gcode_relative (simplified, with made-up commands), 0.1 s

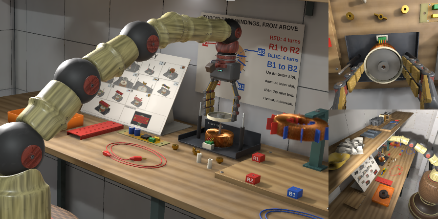R 836 -34 116, 0 0 -100, 3 100 0, 90. Base. Camera -681 -995 585, 76 60 -25, 63 -77 6

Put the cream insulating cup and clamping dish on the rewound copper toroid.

G91 G1 X-0.2 Y-0.1 Z-3.1 A0.0 B0.0 C0.0 S84.4
